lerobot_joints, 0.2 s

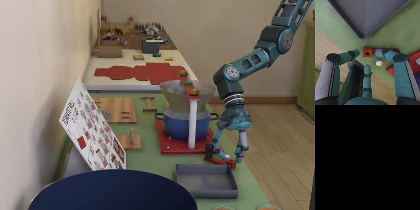R joints -37 31 46 41 -68 95, 417 340 803, 0 0 -100, 31 -95 0, 46, tips 0 -31 153, 27 16 153, -27 15 153. Torso joints 770. Base. Camera 749 1605 1356, -7 -95 -30, -100 7 2
{"j1.pos": -37.1, "j2.pos": 30.6, "j3.pos": 46.0, "j4.pos": 41.4, "j5.pos": -67.5, "j6.pos": 95.4, "grip.pos": 31, "thumb_x.pos": 0.0, "thumb_y.pos": -31.4, "thumb_z.pos": 152.7, "index_x.pos": 27.3, "index_y.pos": 15.8, "index_z.pos": 152.5, "middle_x.pos": -26.8, "middle_y.pos": 15.5, "middle_z.pos": 152.5, "t1.pos": 770.3, "forward.pos": 0.0, "left.pos": 0.0, "turn_left.pos": 0.0}

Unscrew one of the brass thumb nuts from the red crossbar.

{"j1.pos": -37.2, "j2.pos": 30.5, "j3.pos": 46.2, "j4.pos": 41.3, "j5.pos": -67.7, "j6.pos": 95.6, "grip.pos": 31, "thumb_x.pos": 0.0, "thumb_y.pos": -31.4, "thumb_z.pos": 152.7, "index_x.pos": 26.9, "index_y.pos": 15.7, "index_z.pos": 152.6, "middle_x.pos": -26.7, "middle_y.pos": 15.9, "middle_z.pos": 152.5, "t1.pos": 770.3, "forward.pos": 0.0, "left.pos": 0.0, "turn_left.pos": 0.0}
